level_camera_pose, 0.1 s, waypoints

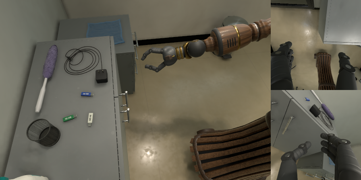R 53 626 530, -93 37 -1, -29 -72 63, 26, tips 0 -22 143, 23 22 146, 0 22 146, -23 22 146. L -69 445 -107, 0 100 0, -9 0 100, 126, tips 0 76 145, 23 -74 147, 0 -74 147, -23 -74 147. Camera 1006, 0 86 51, 100 0 0
R513657382407537499471428563026t500500500i500500500m500500500r500500500 L483611223500600500491500600126t500500500i500500500m500500500r500500500

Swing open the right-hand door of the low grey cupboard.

R509669374417554515478444580036t500495501i500505501m500505501r500505501
